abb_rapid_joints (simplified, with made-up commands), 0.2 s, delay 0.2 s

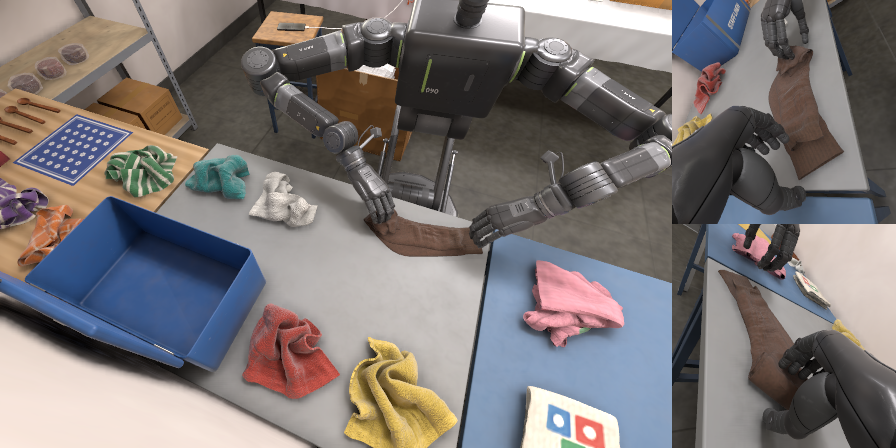R joints 86 65 -93 128 54 -30 26, 444 -120 807, 18 22 -96, 60 75 28, 52, tips 15 13 124, 21 80 125, 4 81 125, -13 81 122, -27 83 109. L joints 88 56 -77 107 102 -62 -28, 478 160 851, 0 0 -100, -26 97 0, 55, tips 14 -12 125, 21 -82 125, 4 -82 126, -13 -82 122, -28 -85 109. Torso joints 182. Base. Camera 964 -108 1514, -53 -14 -84, -25 97 0
T_ROB_R: MoveAbsJ [86.1,64.8,-93.4,127.8,54.3,-30.2,26.4], v10, fine, tool0;
T_ROB_R: g_MoveTo 52.0;
T_ROB_R: Set_thumb [15.1,13.4,124.0];
T_ROB_R: Set_index [20.9,80.2,125.2];
T_ROB_R: Set_middle [4.0,80.7,125.1];
T_ROB_R: Set_ring [-12.6,80.7,121.8];
T_ROB_R: Set_little [-27.2,82.8,109.0];
T_ROB_L: MoveAbsJ [88.4,55.6,-76.6,106.7,101.6,-62.4,-28.1], v10, fine, tool0;
T_ROB_L: g_MoveTo 55.3;
T_ROB_L: Set_thumb [14.4,-11.6,124.6];
T_ROB_L: Set_index [21.2,-81.9,125.4];
T_ROB_L: Set_middle [4.0,-82.0,125.5];
T_ROB_L: Set_ring [-12.5,-82.1,121.7];
T_ROB_L: Set_little [-27.6,-84.6,109.5];
Set_torso [181.7];
Set_base [0.0,0.0,0.0];

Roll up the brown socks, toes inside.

T_ROB_R: MoveAbsJ [86.2,64.2,-93.6,127.5,54.9,-30.9,26.4], v20, fine, tool0;
T_ROB_R: g_MoveTo 52.2;
T_ROB_R: Set_thumb [15.2,13.2,124.0];
T_ROB_R: Set_index [20.9,80.4,125.3];
T_ROB_R: Set_middle [4.0,80.8,125.1];
T_ROB_R: Set_ring [-12.5,80.9,121.8];
T_ROB_R: Set_little [-27.2,83.0,109.0];
T_ROB_L: Set_thumb [14.5,-11.4,124.6];
T_ROB_L: Set_index [21.2,-82.2,125.4];
T_ROB_L: Set_middle [4.1,-81.9,125.5];
T_ROB_L: Set_ring [-12.5,-82.8,121.7];
T_ROB_L: Set_little [-27.6,-84.6,109.4];
Set_base [0.0,-0.2,0.0];
